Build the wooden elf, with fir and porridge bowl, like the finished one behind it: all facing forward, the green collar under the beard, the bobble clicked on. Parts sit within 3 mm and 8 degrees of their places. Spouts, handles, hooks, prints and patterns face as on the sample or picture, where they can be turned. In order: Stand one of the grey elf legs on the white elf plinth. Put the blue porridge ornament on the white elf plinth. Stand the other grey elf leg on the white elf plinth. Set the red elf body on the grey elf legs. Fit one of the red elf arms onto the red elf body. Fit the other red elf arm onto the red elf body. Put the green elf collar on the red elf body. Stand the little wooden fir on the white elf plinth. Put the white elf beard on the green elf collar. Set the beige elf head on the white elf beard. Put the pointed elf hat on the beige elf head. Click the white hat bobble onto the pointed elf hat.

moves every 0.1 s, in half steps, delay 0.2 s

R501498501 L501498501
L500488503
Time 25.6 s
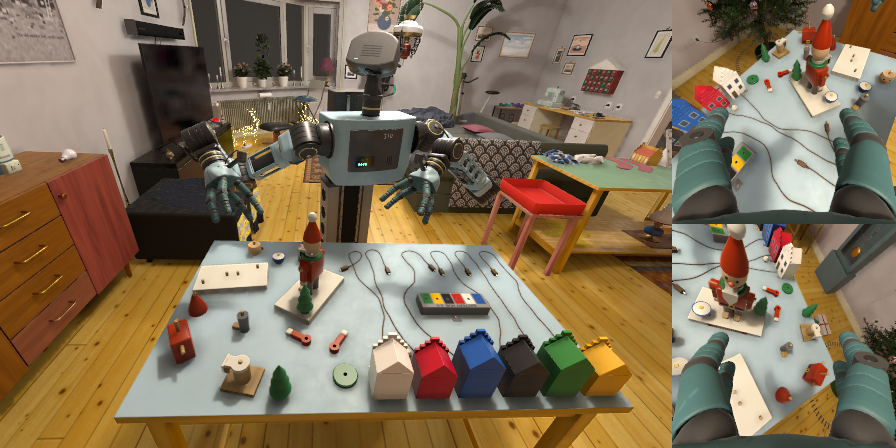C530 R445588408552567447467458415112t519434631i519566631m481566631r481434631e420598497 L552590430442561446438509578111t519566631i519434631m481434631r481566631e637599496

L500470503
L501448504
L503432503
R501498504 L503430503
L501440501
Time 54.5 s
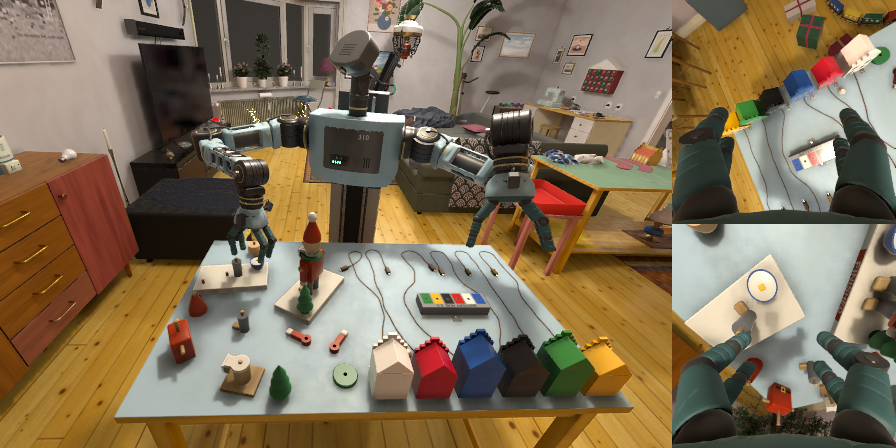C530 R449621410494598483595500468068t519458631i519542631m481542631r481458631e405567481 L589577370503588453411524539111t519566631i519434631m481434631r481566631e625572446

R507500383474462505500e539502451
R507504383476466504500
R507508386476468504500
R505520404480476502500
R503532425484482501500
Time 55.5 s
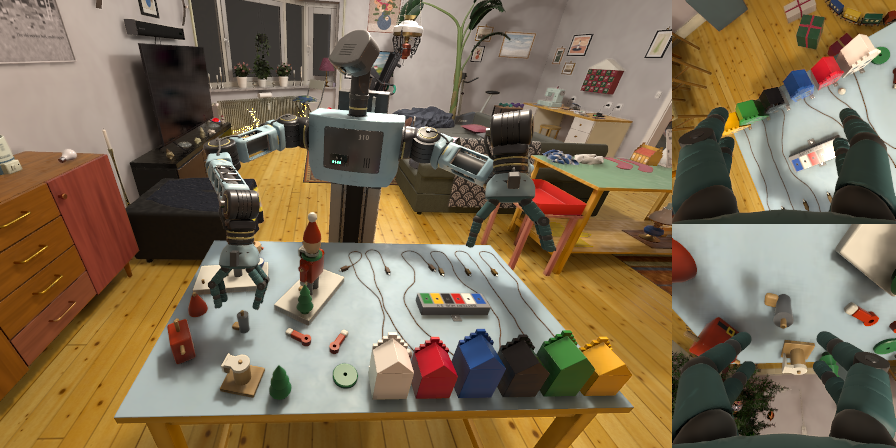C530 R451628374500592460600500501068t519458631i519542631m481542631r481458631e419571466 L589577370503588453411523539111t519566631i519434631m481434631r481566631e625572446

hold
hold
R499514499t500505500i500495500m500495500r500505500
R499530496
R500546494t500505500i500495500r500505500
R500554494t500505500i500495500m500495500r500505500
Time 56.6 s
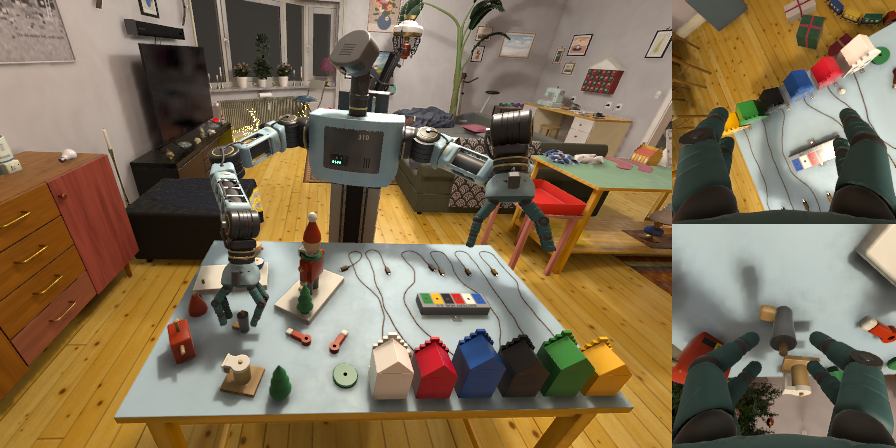C530 R451640372500592460600500501048t519469631i519533631m481533631r481468631e422577465 L589577370502588453411523539111t519566631i519434631m481434631r481566631e625572446

Rt500505500i500495500m500495500r500505500
Rt500505500i500495500m500494500r500505500
Rt500505500i500495500m500494500r500505500
Rt500505500i500495500m500494500r500505500
Rt500505500i500495500m500494500r500505500
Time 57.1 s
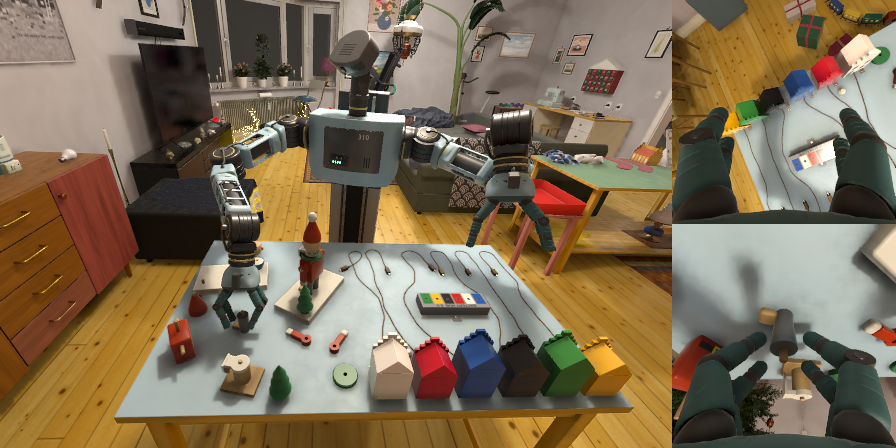C530 R451640372500591460600500501034t519476631i519526631m481526631r481474631e422577465 L589577370502588453411523539111t519566631i519434631m481434631r481566631e625572446

Rt500505500i500495500m500494500r500505500
Rt500505500i500495500m500494500r500505500
Rt500503500i500498500m500494500r500505500
Rt500499500i500500499m500494500r500505500
Rt500499500m500494500r500505500
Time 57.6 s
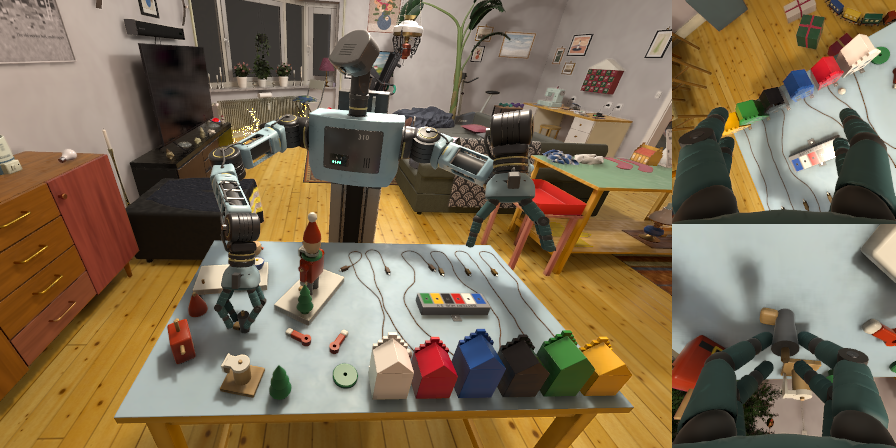C530 R451640372500591460600500501023t519482631i519521632m481517631r481481631e422577465 L589577370502588453411523539111t519566631i519434631m481434631r481566631e625572446

Rm500494500r500505500
Rm500494500r500505500
Rm500494499r500505500
Ri500501500m500495499r500505500
Rm500496500r500505500
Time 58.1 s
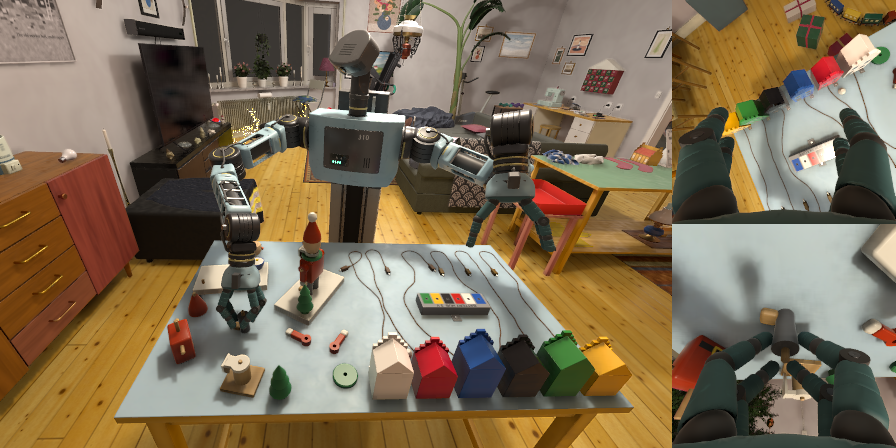C530 R451640372500591460600500501024t519481632i519522631m481509631r481488631e422577465 L589577370502588453411523539111t519566631i519434631m481434631r481566631e625572446

Rr500505500
Rt500507498i500491498m500492496r500509496
Rt500520492i500473489m500475484r500525485
R500496503t500504499i500495499m500493497r500507497
R500484503t500514494i500478491m500477487r500523487
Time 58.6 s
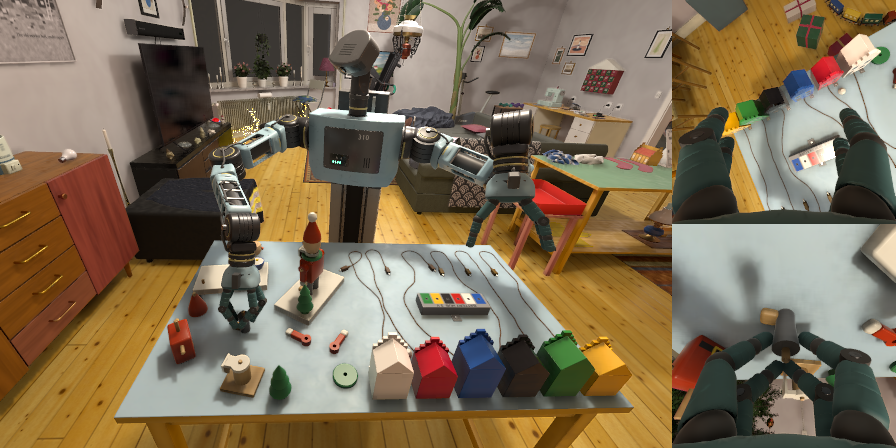C530 R451640372500591460600500501021t519483631i519521631m481505631r481493631e422577465 L589577370502588453411523539111t519566631i519434631m481434631r481566631e625572446

R499470501t500525487i500463479m500464472r500536473
R499462501t500529482i500456471m500459463r500541464
R499460501t500528483r500541464
R500472503
Rt500527485
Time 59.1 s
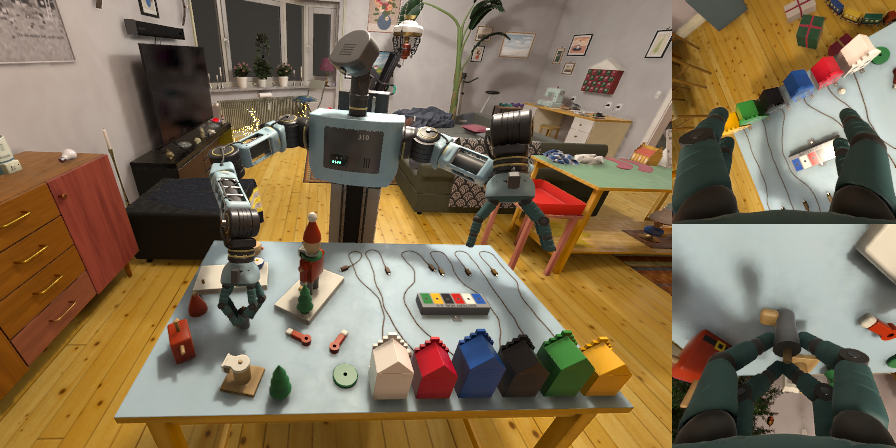C530 R451635372500591459600500501018t519486630i519520630m481503631r481494631e422575465 L589577370502588453411523539111t519566631i519434631m481434631r481566631e625572446

hold
hold
hold
R491486508500502500500
R481476515500506500500
R464472529499518499500e470482521
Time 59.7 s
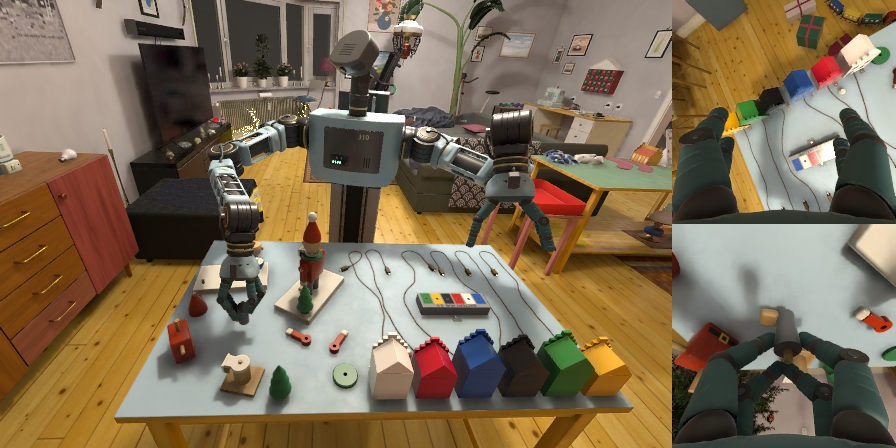C530 R451633372500591460600500501018t519486630i519520631m481503631r481494631e421574465 L589577370502588453411523539111t519566631i519434631m481434631r481566631e625572446

R447476540499530499500
R438484548500540497500
R437488549501544499500
R438492548501546499500
R444492548501546499500
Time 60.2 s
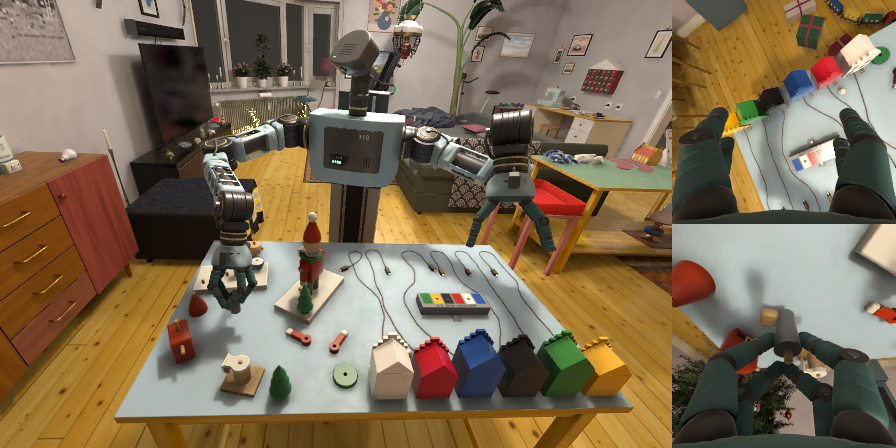C530 R442628379494591460599499483018t519486630i519520630m481503631r481494631e413571471 L589577370502588453411523539111t519566631i519434631m481434631r481566631e625572446

R449494551499546499500
R456494553499546499500
R461494557499548499500
R466492560501548499500t500526485i500456470
R473492564501548499500
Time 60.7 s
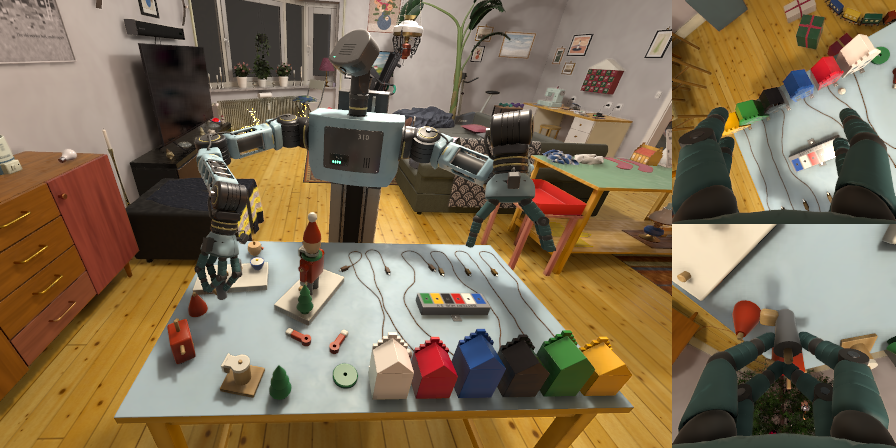C530 R430627389482591463587498451018t519486630i519520630m481503631r481494631e407571479 L589577370502588453411523539111t519566631i519434631m481434631r481566631e625572446

R480494566501546499500e482490525
R484494570499546499500
R487494573499546499500
R490496576499546499500
R493500579501544499500
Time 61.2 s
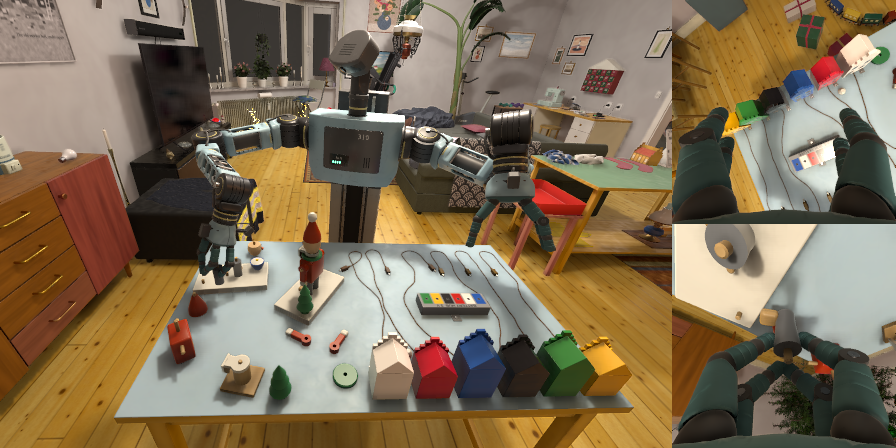C530 R425626403471591471565496424018t519486629i519520630m481503631r481494631e402569486 L589577370502588453411523539111t519566631i519434631m481434631r481566631e625572446

R494508575501538499500
R496516565501530499500
R496526545
R498530524
R498522510
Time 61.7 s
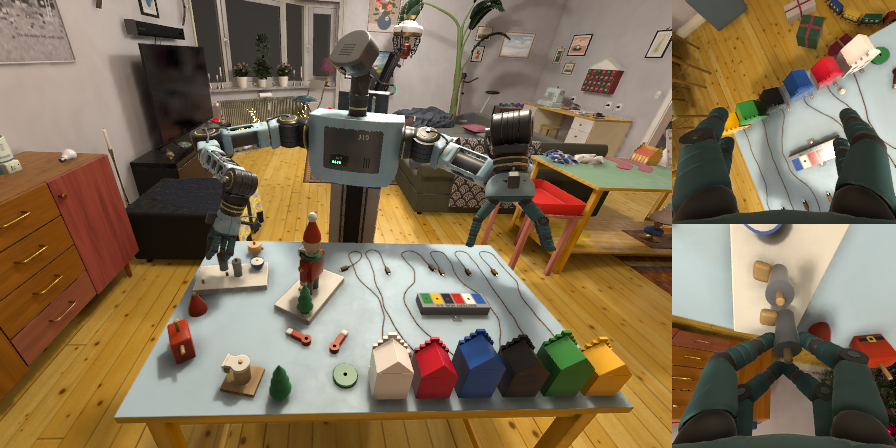C530 R423627418465591480541495409018t519486629i519520630m481503631r481494631e399570493 L589577370502588453411523539111t519566631i519434631m481434631r481566631e625572446

hold
hold
hold
R501502501
R503506500
R501512499
